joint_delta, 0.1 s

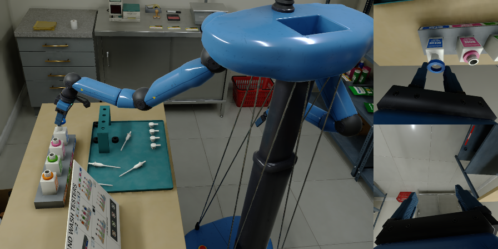R joints -4 -60 143 -3 -52 5, 211 -215 129, 52 0 -85, 0 100 0, 94. L joints 51 44 57 -3 -78 7, 502 747 181, 19 32 -93, -84 53 1, 41. Torso joints 793. Base. Camera -945 868 1160, 72 -39 -58, -43 -90 7

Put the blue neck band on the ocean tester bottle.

R501500500500499499500 L498520448504552499490 B500500500
